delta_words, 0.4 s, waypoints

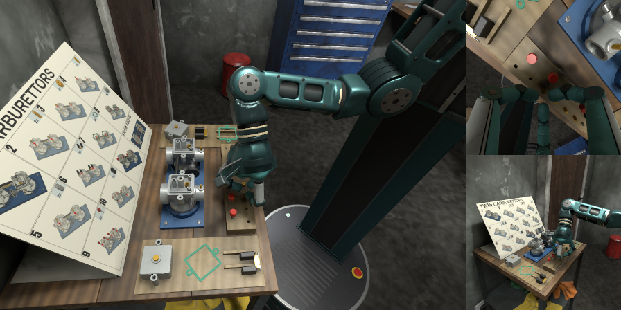R 66 474 344, 0 100 0, -34 0 94, 17, tips 0 -17 136, 15 9 136, -14 8 136. Base. Camera 520, 5 72 69, 100 -8 0

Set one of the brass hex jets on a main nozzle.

R right 1 down 24 away 2 tipaway 0 open 1t500500500i500500500m500501500 B500500500
